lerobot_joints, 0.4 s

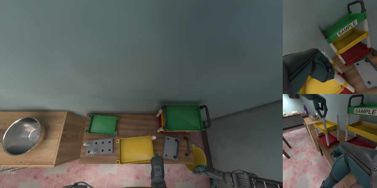R joints 0 79 -94 88 7 37 51, -22 -381 214, -50 36 -78, 69 71 -11, 96, tips 15 -12 123, 21 106 124, 4 106 125, -13 107 122. L joints -10 11 -91 107 -49 -93 86, 93 -95 311, 3 -2 -100, -100 0 -3, 1, tips 14 -39 125, 24 -55 126, 6 -56 125, -10 -43 56. Torso joints 660. Base. Head 0 69. Camera 216 0 1079, 36 0 -93, 0 -100 0
{"right_j1.pos": -0.3, "right_j2.pos": 78.9, "right_j3.pos": -94.0, "right_j4.pos": 88.0, "right_j5.pos": 7.0, "right_j6.pos": 37.1, "right_j7.pos": 50.6, "right_grip.pos": 100, "right_thumb_x.pos": 15.0, "right_thumb_y.pos": -12.1, "right_thumb_z.pos": 123.1, "right_index_x.pos": 21.1, "right_index_y.pos": 105.7, "right_index_z.pos": 124.2, "right_middle_x.pos": 4.0, "right_middle_y.pos": 106.4, "right_middle_z.pos": 125.3, "right_ring_x.pos": -12.5, "right_ring_y.pos": 106.7, "right_ring_z.pos": 121.6, "left_j1.pos": -9.7, "left_j2.pos": 10.7, "left_j3.pos": -90.7, "left_j4.pos": 106.8, "left_j5.pos": -48.9, "left_j6.pos": -93.4, "left_j7.pos": 86.5, "left_grip.pos": 1, "left_thumb_x.pos": 14.4, "left_thumb_y.pos": -39.3, "left_thumb_z.pos": 124.6, "left_index_x.pos": 23.9, "left_index_y.pos": -55.1, "left_index_z.pos": 125.9, "left_middle_x.pos": 6.2, "left_middle_y.pos": -55.6, "left_middle_z.pos": 125.1, "left_ring_x.pos": -9.8, "left_ring_y.pos": -43.3, "left_ring_z.pos": 55.6, "t1.pos": 660.5, "forward.pos": 0.0, "left.pos": 0.0, "turn_left.pos": 0.0, "pan.pos": 0.0, "tilt.pos": 68.8}

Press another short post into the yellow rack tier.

{"right_j1.pos": -0.3, "right_j2.pos": 78.9, "right_j3.pos": -94.0, "right_j4.pos": 88.2, "right_j5.pos": 7.1, "right_j6.pos": 37.1, "right_j7.pos": 50.5, "right_grip.pos": 100, "right_thumb_x.pos": 14.9, "right_thumb_y.pos": -12.0, "right_thumb_z.pos": 123.1, "right_index_x.pos": 21.1, "right_index_y.pos": 105.6, "right_index_z.pos": 124.3, "right_middle_x.pos": 3.9, "right_middle_y.pos": 106.3, "right_middle_z.pos": 125.3, "right_ring_x.pos": -12.6, "right_ring_y.pos": 106.7, "right_ring_z.pos": 121.6, "left_j1.pos": -9.9, "left_j2.pos": 11.9, "left_j3.pos": -90.3, "left_j4.pos": 104.3, "left_j5.pos": -48.7, "left_j6.pos": -90.6, "left_j7.pos": 89.0, "left_grip.pos": 0, "left_thumb_x.pos": 16.3, "left_thumb_y.pos": -51.8, "left_thumb_z.pos": 120.7, "left_index_x.pos": 22.0, "left_index_y.pos": -47.5, "left_index_z.pos": 122.9, "left_middle_x.pos": 6.0, "left_middle_y.pos": -50.8, "left_middle_z.pos": 122.7, "left_ring_x.pos": -9.8, "left_ring_y.pos": -43.4, "left_ring_z.pos": 55.6, "t1.pos": 659.8, "forward.pos": 0.0, "left.pos": 0.0, "turn_left.pos": 0.0, "pan.pos": -0.1, "tilt.pos": 68.8}
